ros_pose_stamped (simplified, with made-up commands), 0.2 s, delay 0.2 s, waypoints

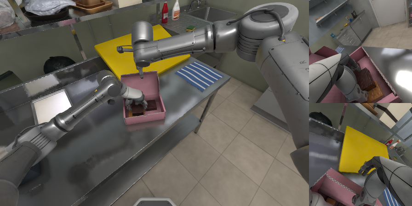R 712 76 1063, -7 -1 -100, 99 15 -7, 68, tips 12 8 134, 26 92 136, 7 92 135, -11 43 72. L 598 94 901, 3 0 -100, -20 98 0, 40, tips 12 -12 134, 17 -89 136, 7 -47 73, -10 -44 66. Base. Head 0 49. Camera 135 1 1478, 66 0 -75, 0 -100 0
right_pose: {position: {x: 0.7123, y: 0.0758, z: 1.0634}, orientation: {x: -0.650, y: -0.759, z: 0.024, w: 0.023}}
right_gripper: {position: 0.0676}
right_thumb: {thumb_x: 0.0117, thumb_y: 0.0084, thumb_z: 0.1338}
right_index: {index_x: 0.0257, index_y: 0.0922, index_z: 0.1356}
right_middle: {middle_x: 0.0070, middle_y: 0.0923, middle_z: 0.1354}
right_ring: {ring_x: -0.0111, ring_y: 0.0433, ring_z: 0.0717}
left_pose: {position: {x: 0.5982, y: 0.0941, z: 0.9005}, orientation: {x: -0.102, y: 0.995, z: 0.000, w: 0.017}}
left_gripper: {position: 0.0403}
left_thumb: {thumb_x: 0.0122, thumb_y: -0.0117, thumb_z: 0.1337}
left_index: {index_x: 0.0166, index_y: -0.0893, index_z: 0.1357}
left_middle: {middle_x: 0.0072, middle_y: -0.0470, middle_z: 0.0734}
left_ring: {ring_x: -0.0104, ring_y: -0.0445, ring_z: 0.0657}
base: {forward: 0.0000, left: 0.0000, turn_left: 0.000}
head: {pan: 0.001, tilt: 0.850}

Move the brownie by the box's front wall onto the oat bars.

right_pose: {position: {x: 0.7097, y: 0.0759, z: 1.0633}, orientation: {x: -0.650, y: -0.759, z: 0.027, w: 0.026}}
right_gripper: {position: 0.0657}
right_thumb: {thumb_x: 0.0123, thumb_y: 0.0109, thumb_z: 0.1338}
right_index: {index_x: 0.0257, index_y: 0.0925, index_z: 0.1356}
right_middle: {middle_x: 0.0070, middle_y: 0.0912, middle_z: 0.1354}
right_ring: {ring_x: -0.0111, ring_y: 0.0433, ring_z: 0.0707}
left_pose: {position: {x: 0.5915, y: 0.0954, z: 0.9267}, orientation: {x: -0.102, y: 0.995, z: 0.000, w: 0.017}}
left_gripper: {position: 0.0424}
left_thumb: {thumb_x: 0.0117, thumb_y: -0.0097, thumb_z: 0.1337}
left_index: {index_x: 0.0166, index_y: -0.0913, index_z: 0.1357}
left_middle: {middle_x: 0.0071, middle_y: -0.0470, middle_z: 0.0742}
base: {forward: 0.0001, left: 0.0002, turn_left: 0.000}
head: {pan: 0.004, tilt: 0.850}
